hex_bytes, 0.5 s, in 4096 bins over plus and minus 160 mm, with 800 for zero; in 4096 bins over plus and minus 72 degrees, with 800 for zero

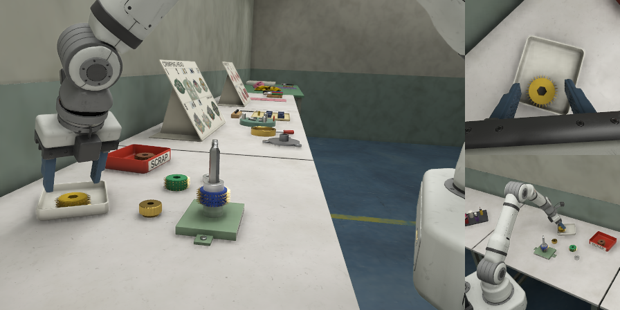R -259 197 557, -32 88 35, 74 0 67, 65. Camera 254, 1 25 97, 100 -4 0

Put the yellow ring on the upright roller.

7EC7F8823800800800692
